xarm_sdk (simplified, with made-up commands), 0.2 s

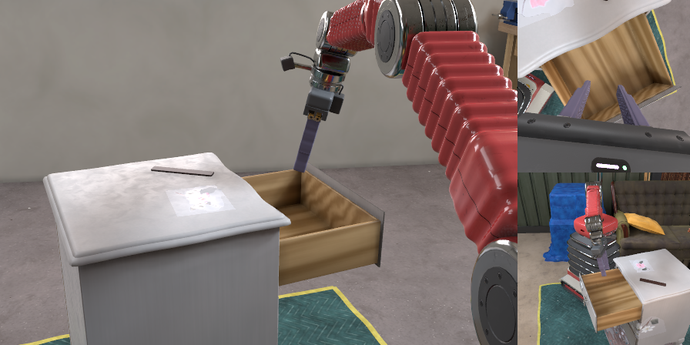R 625 -517 878, 24 6 -97, 44 -90 5, 56. Camera -36 509 1310, 56 -75 -35, -80 -61 0
arm.set_servo_cartesian([625.3, -517.4, 878.5, 177.2, -13.8, 26.8])
arm.set_gripper_position(375)

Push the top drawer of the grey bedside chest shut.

arm.set_servo_cartesian([604.5, -545.0, 872.0, 174.6, -17.3, 35.5])
